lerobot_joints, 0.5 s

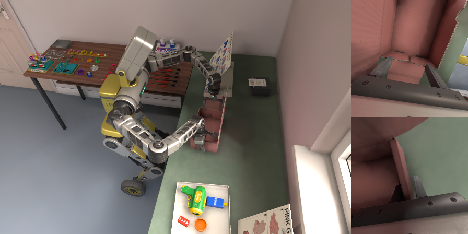R joints 93 37 -103 102 77 -78 70, 479 -156 789, 21 -7 -98, -7 -100 6, 25. L joints 96 29 -94 84 99 -84 -39, 497 100 856, 0 -12 -99, -100 6 -1, 86. Torso joints 285. Base. Camera 529 -945 1942, -17 64 -75, 98 20 -5
{"right_j1.pos": 92.8, "right_j2.pos": 37.5, "right_j3.pos": -102.8, "right_j4.pos": 102.0, "right_j5.pos": 77.2, "right_j6.pos": -77.5, "right_j7.pos": 70.3, "right_grip.pos": 22, "left_j1.pos": 95.9, "left_j2.pos": 28.8, "left_j3.pos": -94.4, "left_j4.pos": 84.0, "left_j5.pos": 99.5, "left_j6.pos": -83.7, "left_j7.pos": -39.0, "left_grip.pos": 78, "t1.pos": 284.8, "forward.pos": 0.0, "left.pos": 0.0, "turn_left.pos": 0.0}

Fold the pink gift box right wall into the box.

{"right_j1.pos": 91.0, "right_j2.pos": 37.2, "right_j3.pos": -104.1, "right_j4.pos": 100.3, "right_j5.pos": 75.5, "right_j6.pos": -76.8, "right_j7.pos": 69.5, "right_grip.pos": 20, "left_j1.pos": 94.3, "left_j2.pos": 28.0, "left_j3.pos": -95.7, "left_j4.pos": 83.0, "left_j5.pos": 98.2, "left_j6.pos": -82.7, "left_j7.pos": -39.3, "left_grip.pos": 79, "t1.pos": 282.5, "forward.pos": 0.0, "left.pos": 0.0, "turn_left.pos": 0.0}
